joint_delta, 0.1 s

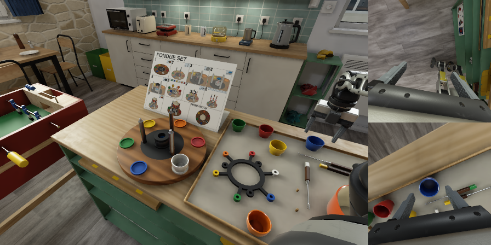R joints 63 91 -88 43 -71 73 24, 226 -747 81, 0 0 -100, -96 -27 0, 76. L joints 117 78 -94 121 -73 106 -135, 330 330 286, 0 0 -100, 0 -100 0, 110. Torso joints 439. Base. Head -34 37. Camera 112 -49 506, 66 -45 -61, -56 -83 0

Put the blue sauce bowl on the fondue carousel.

R497497498498502496500500 B500500500
